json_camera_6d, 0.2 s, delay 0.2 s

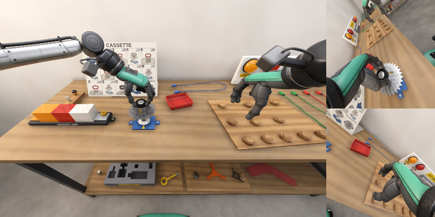R 245 -5 336, 1 74 67, 0 -67 74, 60, tips 15 9 124, 24 84 125, 6 85 125, -10 40 66, -22 39 59. L -86 -25 424, 1 75 67, -99 9 -8, 34, tips 22 -22 124, 25 -70 125, 5 -72 125, -10 -43 56, -22 -42 51. Base. Head 0 33. Camera 1273, 0 -74 -67
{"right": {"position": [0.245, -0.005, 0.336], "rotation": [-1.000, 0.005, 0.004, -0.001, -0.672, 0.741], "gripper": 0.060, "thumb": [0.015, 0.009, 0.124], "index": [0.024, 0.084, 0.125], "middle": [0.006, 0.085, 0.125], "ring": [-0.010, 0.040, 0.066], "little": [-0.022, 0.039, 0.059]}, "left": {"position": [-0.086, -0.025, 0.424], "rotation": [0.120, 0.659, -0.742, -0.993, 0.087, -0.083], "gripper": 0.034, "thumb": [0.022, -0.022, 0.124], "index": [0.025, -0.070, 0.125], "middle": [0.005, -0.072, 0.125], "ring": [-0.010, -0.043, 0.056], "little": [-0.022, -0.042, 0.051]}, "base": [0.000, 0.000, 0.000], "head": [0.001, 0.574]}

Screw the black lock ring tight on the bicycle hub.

{"right": {"position": [0.245, -0.005, 0.336], "rotation": [-1.000, 0.005, 0.003, -0.001, -0.671, 0.741], "gripper": 0.060, "thumb": [0.015, 0.010, 0.124], "index": [0.024, 0.084, 0.125], "middle": [0.006, 0.084, 0.125], "ring": [-0.010, 0.040, 0.066], "little": [-0.021, 0.039, 0.059]}, "left": {"position": [-0.085, -0.026, 0.424], "rotation": [0.109, 0.660, -0.743, -0.994, 0.079, -0.075], "gripper": 0.044, "thumb": [0.019, -0.015, 0.124], "index": [0.025, -0.076, 0.125], "middle": [0.005, -0.079, 0.125], "ring": [-0.010, -0.042, 0.057], "little": [-0.022, -0.041, 0.052]}, "base": [0.000, 0.000, 0.000], "head": [0.002, 0.575]}
